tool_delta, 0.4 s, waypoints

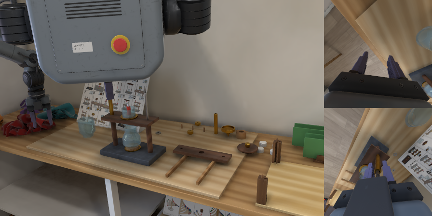R -242 348 1209, 0 100 0, -27 0 96, 27. L -562 467 1251, 0 100 0, 96 0 26, 56. Base. Camera 611, -2 33 95, 100 7 0

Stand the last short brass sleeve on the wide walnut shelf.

R500500492500500501503 L500500500501500499500 B500500500
